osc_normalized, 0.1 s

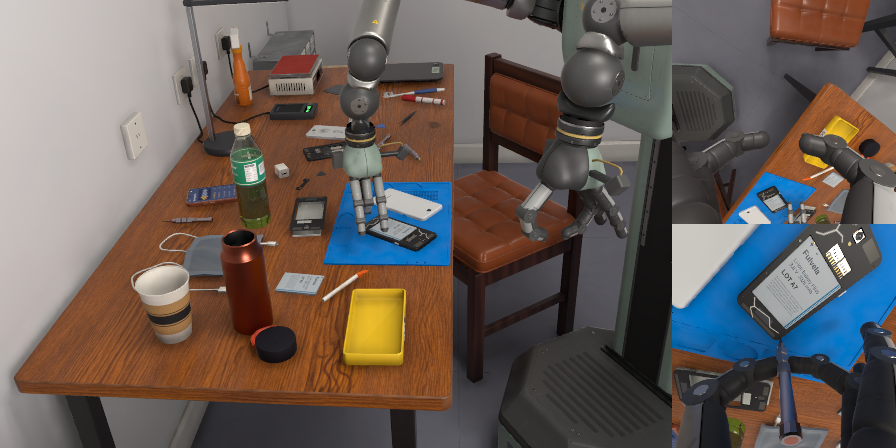R 557 -202 61, 4 -1 -100, 17 98 0, 5, tips 0 -13 129, 23 81 144, 0 10 131, -23 81 144. L 473 287 217, 18 1 -98, 98 -2 18, 26, tips 0 23 129, 23 -102 129, 0 -21 131, -23 -102 129. Base. Camera 1066 996 770, -30 -81 -49, -92 39 -8

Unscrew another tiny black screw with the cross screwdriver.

[-0.006, -0.001, 0.000, -0.002, -0.002, 0.344, 1.00, 0.000, 0.000, 0.000, 0.000, 0.000, 0.000, 0.000, 0.000, 0.000, 0.000, 0.000, 0.000, 0.000, 0.000, 0.000, 0.000, 0.000, 0.000, 0.58, 0.000, 0.000, 0.000, 0.000, 0.000, 0.000, 0.000, 0.000, 0.000, 0.000, 0.000, 0.000, 0.000, 0.000, 0.000]
